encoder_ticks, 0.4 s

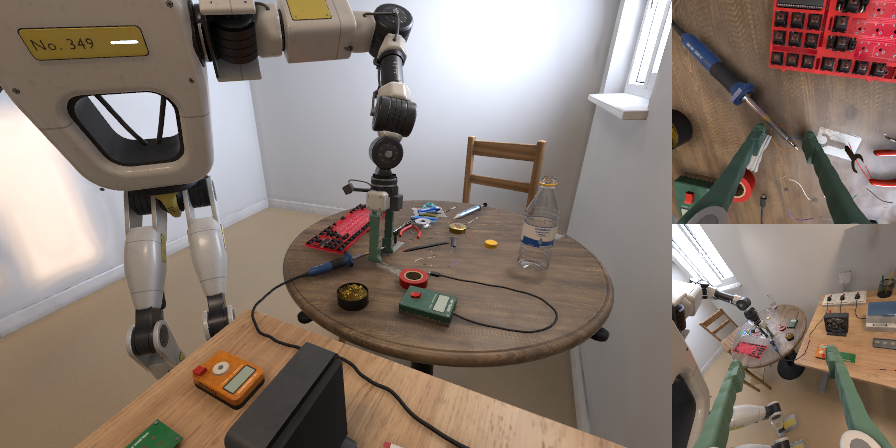R joints 90 52 -28 138 -65 18 -67, 420 -98 485, 9 88 -47, 95 -23 -24, 124. L joints 73 92 -90 113 -41 -11 147, 301 563 21, 8 -9 -99, -67 73 -12, 58. Torso joints 450. Camera 991 287 415, -90 21 -39, 25 96 -7
3068,2641,1732,3617,1304,2257,1283,124,2878,3094,1020,3336,1582,1920,3716,58,450

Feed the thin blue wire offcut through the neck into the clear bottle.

3067,2641,1733,3617,1304,2257,1283,124,2884,3110,1031,3353,1567,1924,3720,58,450
